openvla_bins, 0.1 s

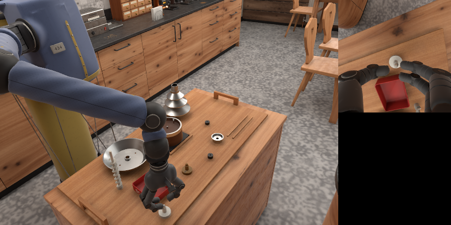R -17 320 937, 9 83 55, -89 31 -33, 22, tips 0 -23 158, 15 22 160, -15 21 160. Base. Camera 863, -8 -83 -55

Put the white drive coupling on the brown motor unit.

128 130 130 128 128 127 37 128 128 128 128 128 128 128 128 128 128 128 128
